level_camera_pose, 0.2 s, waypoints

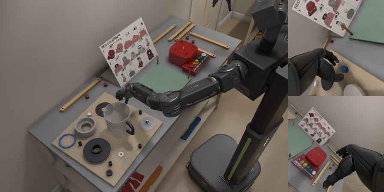R 442 765 1384, 0 100 0, -85 0 53, 81, tips 13 -10 103, 18 89 104, 3 90 105, -11 90 102, -24 88 86. L -143 1155 1002, -17 98 -12, 59 0 -81, 34, tips 13 -16 104, 20 -62 105, 5 -62 105, -9 -34 55, -18 -33 50. Base. Camera 2051, -1 74 67, 100 1 0
R611691596500600500415500553081t500500500i500500500m500500500r500500500l500500500 L464789501483598488559500419034t500500500i500500500m500500500r500500500l500500500 B500500500

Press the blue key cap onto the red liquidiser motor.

L464790501483598488559500419033
